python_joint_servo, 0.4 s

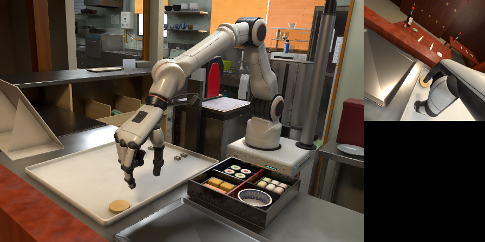R joints 6 26 88 -2 38 -18, 755 -32 1016, -7 5 -100, 100 -4 -7, 43, tips 21 22 177, 21 111 178, 9 62 106, -14 57 94, -30 56 85. Torso joints 531. Base. Camera 1295 524 1407, -75 -60 -28, -64 77 5
arm.servo_j([0.105, 0.459, 1.542, -0.038, 0.666, -0.308])
arm.gripper.move(0.043)
arm.move_thumb(0.021, 0.022, 0.177)
arm.move_index(0.021, 0.111, 0.178)
arm.move_middle(0.009, 0.062, 0.106)
arm.move_ring(-0.014, 0.057, 0.094)
arm.move_little(-0.030, 0.056, 0.085)
torso.move(0.531)
base.move(0.000, 0.000, 0.000)

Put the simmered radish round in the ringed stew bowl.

arm.servo_j([0.125, 0.622, 1.353, -0.079, 0.617, -0.272])
arm.move_middle(0.009, 0.062, 0.105)
arm.move_ring(-0.014, 0.057, 0.093)
arm.move_little(-0.030, 0.056, 0.084)
